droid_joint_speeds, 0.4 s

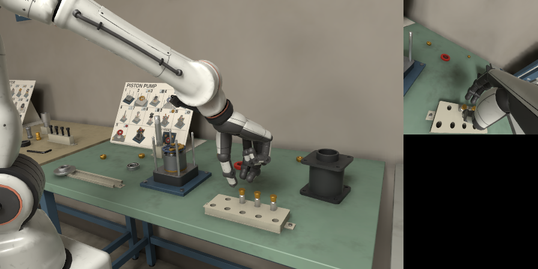R joints 41 -4 127 23 28 -51, 478 -280 98, 0 0 -100, 93 -37 0, 26, tips 21 43 176, 33 90 178, 9 90 178, -14 57 93, -31 55 84. Torso joints 406. Base. Camera -209 -585 432, 82 49 -28, 50 -86 -5

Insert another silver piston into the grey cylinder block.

[0.00, 0.03, 0.02, 0.08, -0.05, -0.05, 0.81, 0.000, 0.000, 0.000, 0.000, 0.000, 0.000, 0.000, 0.000, 0.000, 0.000, 0.000, 0.000, 0.000, 0.000, 0.000, 0.000, 0.000, 0.000, 0.000]
